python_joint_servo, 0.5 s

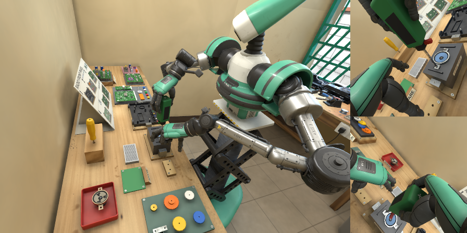R joints 65 25 -56 124 41 -100 55, 424 19 246, 0 4 -100, 94 34 2, 36, tips 16 19 124, 23 70 125, 6 70 124, -10 43 56, -22 42 51. L joints 49 68 -62 133 41 -46 36, 426 113 133, 16 -13 -98, -80 57 -20, 96, tips 15 12 123, 24 -106 124, 6 -106 126, -10 -40 66, -22 -39 60. Torso joints 267. Base. Camera 634 612 630, -34 -76 -55, -93 34 12
right.servo_j([1.131, 0.435, -0.980, 2.160, 0.714, -1.737, 0.961])
right.gripper.move(0.036)
right.move_thumb(0.016, 0.019, 0.124)
right.move_index(0.023, 0.070, 0.125)
right.move_middle(0.006, 0.070, 0.124)
right.move_ring(-0.010, 0.043, 0.056)
right.move_little(-0.022, 0.042, 0.051)
left.servo_j([0.858, 1.194, -1.087, 2.328, 0.722, -0.804, 0.637])
left.gripper.move(0.096)
left.move_thumb(0.015, 0.012, 0.123)
left.move_index(0.024, -0.106, 0.124)
left.move_middle(0.006, -0.106, 0.126)
left.move_ring(-0.010, -0.040, 0.066)
left.move_little(-0.022, -0.039, 0.060)
torso.move(0.267)
base.move(0.000, 0.000, 0.000)

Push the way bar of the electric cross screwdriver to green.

right.servo_j([1.123, 0.439, -0.989, 2.158, 0.708, -1.731, 0.960])
right.gripper.move(0.021)
right.move_thumb(0.020, 0.056, 0.111)
right.move_index(0.022, 0.051, 0.119)
right.move_middle(0.006, 0.054, 0.118)
right.move_ring(-0.011, 0.042, 0.056)
left.servo_j([0.860, 1.193, -1.087, 2.325, 0.725, -0.804, 0.635])
left.move_thumb(0.016, 0.012, 0.123)
left.move_index(0.023, -0.106, 0.124)
left.move_little(-0.021, -0.039, 0.060)
